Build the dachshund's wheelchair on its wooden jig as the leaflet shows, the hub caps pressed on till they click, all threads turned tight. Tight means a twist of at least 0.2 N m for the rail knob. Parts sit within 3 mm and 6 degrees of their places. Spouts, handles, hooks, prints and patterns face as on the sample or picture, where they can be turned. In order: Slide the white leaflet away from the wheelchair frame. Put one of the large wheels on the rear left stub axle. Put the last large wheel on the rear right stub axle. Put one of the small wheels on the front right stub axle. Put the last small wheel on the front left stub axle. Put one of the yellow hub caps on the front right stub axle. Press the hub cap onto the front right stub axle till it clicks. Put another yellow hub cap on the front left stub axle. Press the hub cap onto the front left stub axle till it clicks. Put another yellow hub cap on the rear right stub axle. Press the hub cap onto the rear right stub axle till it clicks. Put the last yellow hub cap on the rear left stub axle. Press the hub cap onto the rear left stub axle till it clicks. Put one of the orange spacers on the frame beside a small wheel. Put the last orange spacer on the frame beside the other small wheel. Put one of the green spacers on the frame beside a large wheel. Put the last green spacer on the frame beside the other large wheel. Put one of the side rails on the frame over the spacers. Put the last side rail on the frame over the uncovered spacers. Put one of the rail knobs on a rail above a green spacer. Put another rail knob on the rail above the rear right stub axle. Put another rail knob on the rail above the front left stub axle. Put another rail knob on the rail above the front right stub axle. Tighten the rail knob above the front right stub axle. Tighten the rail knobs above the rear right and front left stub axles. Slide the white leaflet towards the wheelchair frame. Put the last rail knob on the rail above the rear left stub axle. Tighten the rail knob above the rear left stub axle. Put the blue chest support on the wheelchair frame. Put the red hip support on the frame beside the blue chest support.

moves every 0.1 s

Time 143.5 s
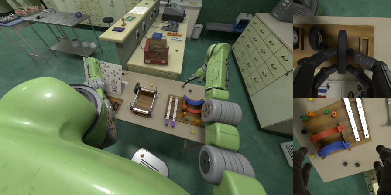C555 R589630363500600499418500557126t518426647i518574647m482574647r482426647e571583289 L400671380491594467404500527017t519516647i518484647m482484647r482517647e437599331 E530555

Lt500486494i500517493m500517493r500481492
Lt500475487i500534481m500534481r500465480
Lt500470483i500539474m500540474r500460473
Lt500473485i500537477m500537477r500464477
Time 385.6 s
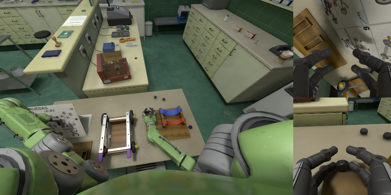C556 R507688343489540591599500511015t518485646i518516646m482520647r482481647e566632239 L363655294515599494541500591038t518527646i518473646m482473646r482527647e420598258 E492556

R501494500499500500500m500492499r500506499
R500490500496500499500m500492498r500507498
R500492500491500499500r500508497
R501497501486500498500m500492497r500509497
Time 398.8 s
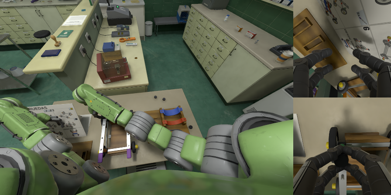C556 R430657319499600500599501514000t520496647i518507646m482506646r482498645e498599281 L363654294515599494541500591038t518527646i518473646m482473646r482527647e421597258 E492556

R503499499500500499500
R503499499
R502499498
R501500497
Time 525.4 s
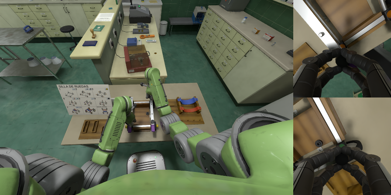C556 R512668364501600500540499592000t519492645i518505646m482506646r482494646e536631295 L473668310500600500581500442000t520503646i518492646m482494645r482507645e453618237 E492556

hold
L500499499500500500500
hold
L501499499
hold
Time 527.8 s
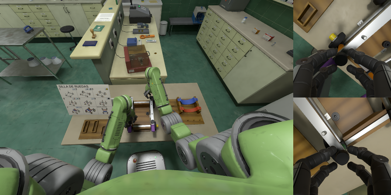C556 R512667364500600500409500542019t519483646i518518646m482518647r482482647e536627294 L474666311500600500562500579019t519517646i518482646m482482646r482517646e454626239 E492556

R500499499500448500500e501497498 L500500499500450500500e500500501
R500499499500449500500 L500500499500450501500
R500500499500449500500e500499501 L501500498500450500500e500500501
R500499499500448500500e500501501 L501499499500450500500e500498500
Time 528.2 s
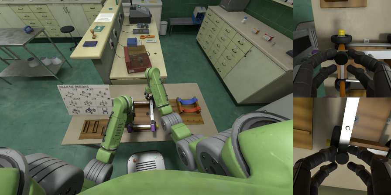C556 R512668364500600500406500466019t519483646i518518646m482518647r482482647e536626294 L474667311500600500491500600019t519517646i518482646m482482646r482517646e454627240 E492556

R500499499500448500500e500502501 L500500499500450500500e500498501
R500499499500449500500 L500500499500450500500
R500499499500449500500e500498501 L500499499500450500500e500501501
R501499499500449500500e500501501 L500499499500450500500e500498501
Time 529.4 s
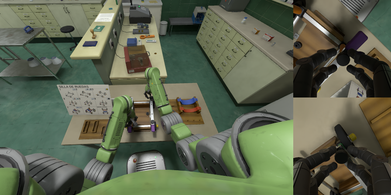C556 R512668364501600499590499457019t519483646i518518646m482518647r482482647e536626294 L474667311500600500432500427019t519517646i518482646m482482646r482517646e454626240 E492556

R500499499500448501500e500502501 L500499499500450500500e500500501
R500501499500448500500e500502501 L500500499500449500500e500500500
R501501499501453500500 L500501499500448500500
R500501499500461500500t500502500i500497500m500496500r500504500 L500501499500449500500
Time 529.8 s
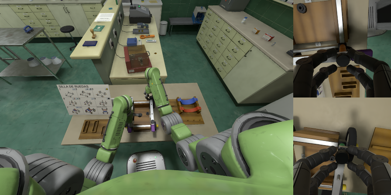C556 R512668364500600500596500529019t519483646i518518646m482518647r482482647e536626294 L474667311500600500502500400019t519517646i518482646m482482646r482517646e454627240 E492556

R500500499500476500500t500504500i500495500m500495500r500506500 L500501499500453500500
R500500499500490500500m500495500 L500501499500461500500t500497500i500503500m500503500r500497500
R500499499500500500500t499504501i500495500m500495500r500506500 L500501499501476500500t500495500i500505500m500505500r500495500
R501499499500509500500t499504501i500495500m500495500r500506500 L501500499501490500500
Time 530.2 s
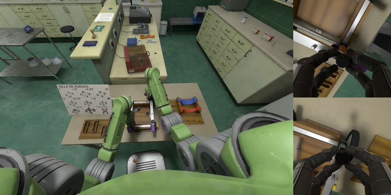C556 R512668364501600500592499540009t518487647i518513647m482512647r482489647e536625294 L474668311500600500549500413013t519514646i518485647m482485646r482515647e454631241 E492556

R501499499500527500500t500504500i500495500m500495500r500506500 L501500499500500500500t500495500i500505500m500505500r500495500
R500500499500543500500t500506500i500500499m500494500r500506500 L500499499500510500500t500496500i500505500m500505500r500501500
R500500499501550500500t500501500i500501500m500494500 L500499499500528500500t500496500i500505500m500502500r500501500
R500499499501551500500t500504498i500494498m500495497r500505497 L501500499500544500500t500495500i500505500m500499500e499489498
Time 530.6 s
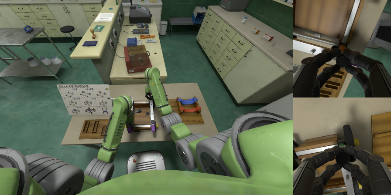C556 R512668364500600500597500478006t519490648i518512647m482508648r482493648e536627294 L474668311500600500522500403002t519509646i518491647m482489647r482515647e454630241 E492556

R501500499500551500500t500507496i500487495m500490494r500510494 L501500499500550500500i500505500
R501500499500550500500t500510495i500484494m500487493r500513493 L500500499500551500500t500499500i500501499m500502499r500498499
R501499499500551500500i500488495 L500500499500552500500t500498498i500505497m500508497r500492497
R500498499500551500500i500489495 L500499499500552500500t500495497i500510495m500512495r500487495
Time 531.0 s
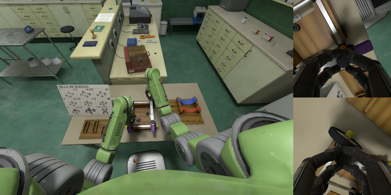C556 R512669364500600499554499416000t519493646i518506645m482506646r482494646e536629294 L474668311500600499447500415000t519506646i518493646m482491646r482513646e454626239 E492556

R500498499500551500500r500513494 L500499499500552500500t499492496i500513494m500514494r500485494
R501498499501551500500 L500499499501552500500e499488497
R501498499501550500500 L500499499501551500500
R501498499500550500500 L500499499500551500500m500508497
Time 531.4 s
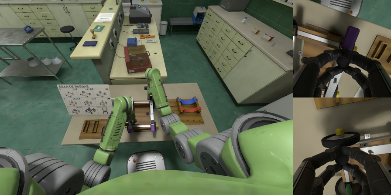C556 R512669364500600500481500402000t519493646i518505645m482507646r482495646e536631295 L474668311500600500403500477000t519506646i518494646m482496644r482510645e453621238 E492556

R501498500499551500500 L501499500500552500500
R501499500500551500500 L500499500500552500500
R501498499500551499500 L500498500501552500500e500500501
R501498499500551500500t499508497m500487494 L500499501501552500500
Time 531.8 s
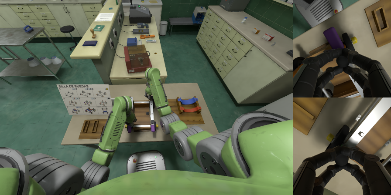C556 R512668364500600500418500442000t519494645i518503644m482505646r482498645e536631295 L474667310500600500415501553000t520505645i518494646m482496644r482509645e453618237 E492556

R501498500500551500500e500501502 L501499501501552500500e501501502
R501497499500552500500e500497501 L501498501501552500500e501503503
R501498499500552500500m500487494 L501498501501552500500
R501498498500551500500i500492496e500499501 L502498501500552500500e501500503
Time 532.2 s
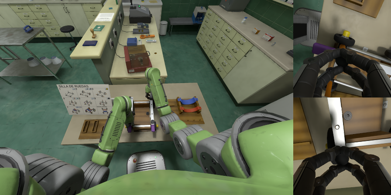C556 R512668364500600500401500515000t519492647i518502644m482510647r482502643e536632296 L474667310500600500478500597000t520501643i518493646m482496644r482509645e453618237 E492556

R501498498500551501500 L502499501500552500500
R501499498500552501500t500511495r500504498e501500500 L502499501501552500500e501501502
R501500499500552500500e500500499 L502499501501552500500e500504502
R501500499500548500500 L502500501501552500500
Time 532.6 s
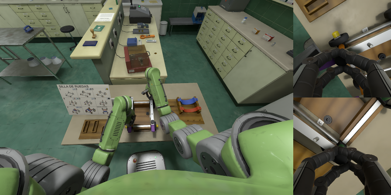C556 R512668364500600500439499579000t519491647i518498642m482515648r482507642e536632296 L474667311500600500553500585000t519500643i518490647m482498643r482509645e454619238 E492556

R502501497500529500500 L502501500500552500500i500516493r500490496e500501501
L501501499500552501500
Re501490497 L501500499500552500500e500501501
R502502497 L500501499500547500500t500499500
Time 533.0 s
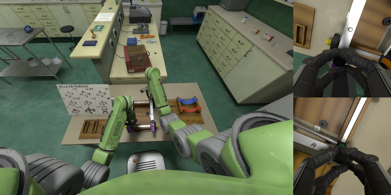C556 R511667364500600501453499588000t519490647i518500642m482514649r482506641e535632296 L474667311500600500597500523000t518499642i518492647m482503641r482512646e453618238 E492556

L499500499500528500500
Le500503500
Li500515493r500485494
hold
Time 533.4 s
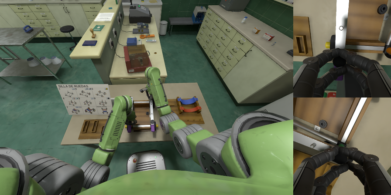C556 R511667364499600501453499588000t519490647i518500642m482514649r482506641e535632296 L474667311500600500600500507000t518501643i518491647m482504641r482513647e453618238 E492556

R500499499500500500500 L500500499500500500500
hold
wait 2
R500499499 L500500499500500500500
hold
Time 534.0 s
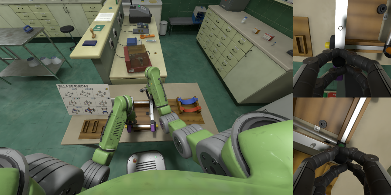C556 R511666365500600501453499588000t519490647i518500642m482512648r482503642e535632296 L475667311501600500600499506000t518501644i518491647m482503641r482513647e453618238 E492556

hold
Rt499510495i500496498r500503498 Lr500486494
Rm500482492 Lt500498499i500515493m500499500
R501501498t499507496i500500499m500486493r500499499 L499500499t500501499i500511494m500496501r500490495
R502503496t500497499i500510503m500498497r500488503 L497499499t500510501i500500497m500486503r500499498
R502503496499500499500t500489500i500520505m500509499r500477505 Lt500518502i500489499m500477505r500508500
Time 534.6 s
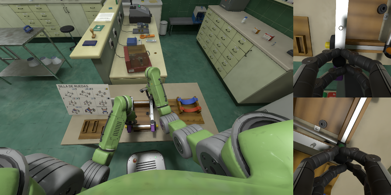C556 R511666364499600501453499588000t519489646i518502642m482513647r482502640e535632296 L474667311501600500600499507001t518507644i518490646m482503639r482514646e453618238 E492556

R502503497t500487500i500521505m500511500r500474506 Lt500518503i500487501m500474507r500509501
Ri500523505m500509500r500471507 Lt500511502i500487501m500470508
Rt500497500i500525506r500469508 Li500491501m500469508
Ri500527507m500501500r500467509 L497500501500500501500i500497500m500476505r500501500
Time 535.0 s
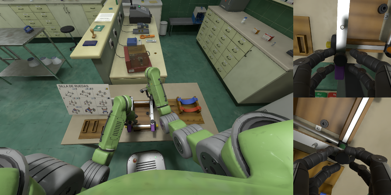C556 R512667364500600500453500588026t519478647i518519646m482522647r482480646e536632297 L474667311500600500600500507029t518522646i518477647m482473647r482522647e453618238 E492556

Ri500518505r500477506 Li500501500m500498500
Ri500499500r500501500 Lt500499500m500507499
Rt500501500i500493499m500499500r500510499 Li500502500m500510499
Ri500492499 Lm500506499
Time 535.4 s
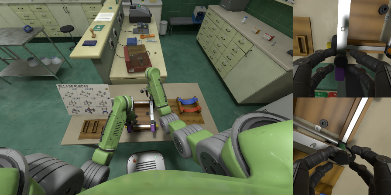C556 R512667364500600500453500588030t519478647i518524647m482522647r482475647e535632295 L474667311500600500600500507027t518521646i518478647m482477647r482522647e453618237 E492556

Rr500506499 Li500501500m500504500r500499500
Rt499499500i500499500m500501500r500501500 L500500499t500502500i500499500m500500499r500501500
R501499500t499497500i500503500m500503500r500498500 L500500499500494500500t500503500i500497500m500497500r500503500
R503499501t500497500r500498500 L501500498500487500500t500503500m500497500
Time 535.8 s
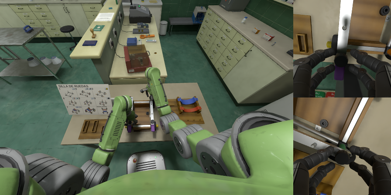C556 R512667364500600500453500588030t518477647i518523647m482523647r482477647e536632296 L474667311500600500599500513030t518523646i518477647m482477646r482523647e453618238 E492556

R505499501 L501500496500484500500
R505499500 L501500495500484500500
R505499500 L501500496500484500500
R505499501 L501500496500483500500
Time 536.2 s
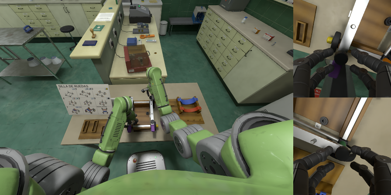C556 R514667365500600500453500588033t519476647i518525647m482524647r482476647e536632296 L474667309500600500593500537032t518524646i518476647m482476647r482524647e453620237 E492556

R504499501 L502500496500483500500
R504499501 L502500497500483500500
R503499501 L502499498500483500500
R502500500t500501500i500498500m500498500r500502500 L503500497500483500500
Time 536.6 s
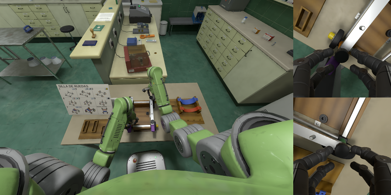C556 R516667366500600500453500588033t519476647i518525647m482524647r482476647e537632297 L475667308500600500580500560032t518524646i518476647m482476647r482524647e453621237 E492556

Rt500507500i500492500m500492500r500507500 L504500497500484500500
Rt500510499i500490499m500494499r500509499 L504500497500484500500
R500499497500506500500t500511496i500484494m500483494r500516494 L503500498500483500500
R501499496500513500500t500522489i500467483m500469483r500531484 L503500499500483500500
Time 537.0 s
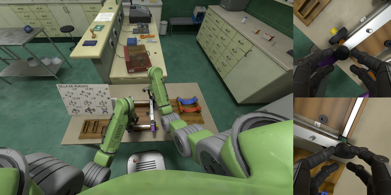C556 R516667365500600500459500591022t518482646i518520647m482511644r482489644e537632296 L477667308500600500562500579032t518524646i518476647m482476647r482524647e453623237 E492556

R501499496500517500500t500532482i500454469m500458472r500540473 L503500499500489500500
R501499496500518500500t500532481i500453468m500469477r500531478 L502500498500496500500t500499500i500502500m500501500r500498500
R501498496500519500500t501533481i500452468m500469478r500531479 L500500498t500494500i500507500m500507500r500492500
R503498497501519500500t500532482 Lt500489500i500511500m500511500r500489500
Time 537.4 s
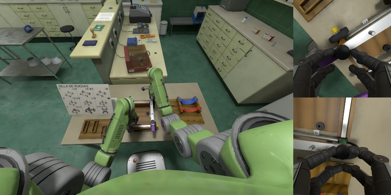C556 R516668364500600500484500599018t519484645i518518646m482505640r482495641e538633295 L477667308500600500556500583026t518521647i518479647m482480647r482520647e454624237 E492556

R503498497501519500500 L500499498500506500500t500494498i500510497m500510497r500490497
R504497496500519500500 L500500496501513500500t500483492i500525488m500523489r500476488
R505497496500519500500 L500500496501517500500t500471484i500541474m500535477r500464476
R506498496500519500500 L500499496500518501500t500466481i500543470m500534476r500466475
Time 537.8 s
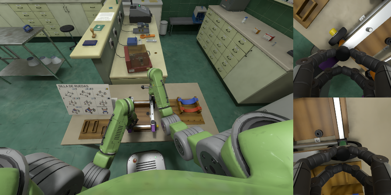C556 R515668362500600500511500599016t518486645i518518646m482505641r482496641e538633293 L477667307501600500571499570020t519519646i518484645m482495641r482505640e454623235 E492556

R506498497500516500500 L500498496500515501500t499465480i500545470m500531478r500469478
R503498498500498500500i500457470 L503499498500498500500i500540474m500531479r500470479
Rt499524485i500460472m500466477r500533477 Lt499470483
Rt499518489r500534476 Lt499480489i500528481m500532478r500468478
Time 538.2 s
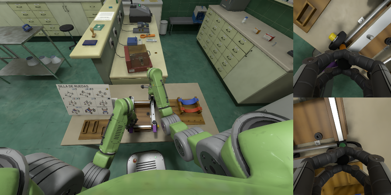C556 R515668362500600500513500599000t519499639i518508643m482505641r482495642e539633292 L476667307500600501572500569000t520504640i518499639m482495641r482504640e454622234 E492556

Rm500466476
Rt499517489i500460471m500465474r500535474 L508500493i500529480m500533477r500467477
Rm500464474 Lt498480487i500531478m500534476r500466476
R503497497t499516491i500462474m500466477r500533478 L503498497500500500500t498481489i500529481m500532479r500468479
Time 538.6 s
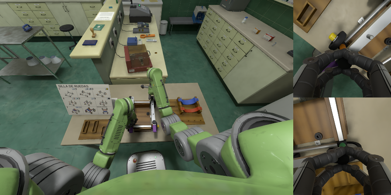C556 R515667362500600500514500599000t520500640i518509644m482505642r482495642e539633293 L476667307500600501572499569000t520504641i518499640m482495642r482504642e455622234 E492556

Rt499515491i500463475m500468478r500531479 Li500529480r500468478
R504498496m500467478r500532478 L504499497m500533477r500467477
Rt499517490i500462474m500466477r500533477 Lt498479487i500530478r500466476
Ri500462473m500466476 L504499497500500500500m500534476
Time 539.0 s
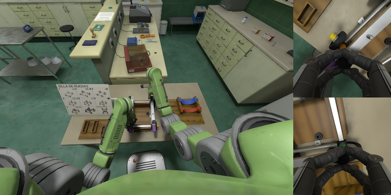C556 R514667363500600500514500599000t520500641i518509645m482505643r482495643e538632294 L475667308500600501572500569000t520504642i518499641m482495642r482504642e454622235 E492556

R502498498t499517489 L502499498
Rr500533476 Lt498479486
Rt499516488m500467475 Li500529478m500533476r500467475
Ri500463473r500532476 Lt498480485m500532475
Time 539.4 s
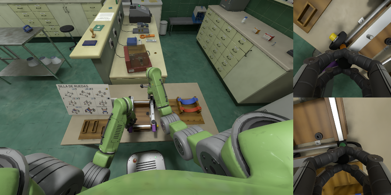C556 R513667363500600500513500599000t520500641i518509645m482505643r482495643e537632295 L475667308500600501572500569000t520504643i518499641m482495642r482505643e453622235 E492556

R501499498t499515488i500464473m500468475r500531476 L501499499t498481485i500528478r500468475
Rt499514488m500469475 Li500527478m500531475r500469475
Ri500465474m500470476r500530476 Lt498482486m500530476
Rt499513488i500466474m500471476r500529476 Lt498483486i500526479m500529476r500470475
Rt499513489i500467475m500472477r500529477 Lt499484487i500525480m500528477r500471477
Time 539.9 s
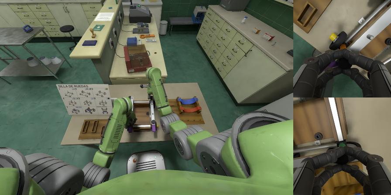C556 R513667363500600500514500599000t519499639i518508644m482504642r482494642e537632295 L474667308500600501572500569000t520504641i518499640m482495641r482505641e453622235 E492556

R503498496t499507493i500474481m500479483r500522483 L504499496t499490491i500518486m500521483r500478483
R506499495t499490501i500496496m500501497r500500497 L508499494t499507500i500496499m500500497r500500497
R506499494t499473506i500519504m500524505r500477505 L509499493500500499500t500525505i500473507m500477505r500523505
Rt500470507i500525505m500529507r500471507 L508499493499500499500t500530507i500466509m500471507r500529507
